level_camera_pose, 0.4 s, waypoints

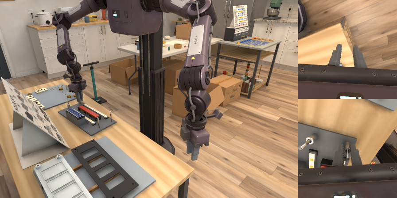R -440 578 1131, 0 100 0, 36 0 93, 14. L 148 502 551, 0 100 0, 28 0 -96, 26. Base. Camera 618, -1 46 89, 100 1 0
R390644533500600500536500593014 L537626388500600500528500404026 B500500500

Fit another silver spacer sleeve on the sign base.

R390646533500600500536500593029 L537625388
